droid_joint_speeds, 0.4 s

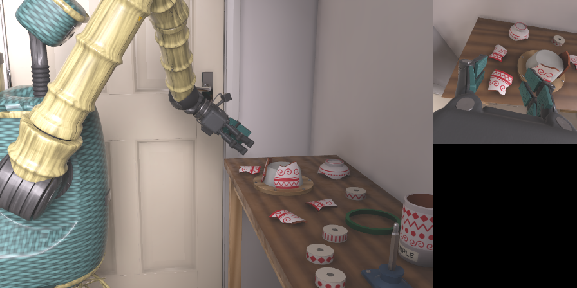R joints 150 2 61 125 76 58 131, 580 182 100, 78 8 -62, 1 -99 -12, 76. Torso joints 379. Camera 458 -1226 459, 3 97 -25, 100 -3 0

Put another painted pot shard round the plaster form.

[-0.04, -0.26, -0.06, 0.03, -0.20, 0.13, 0.10, 0.32, 0.000]
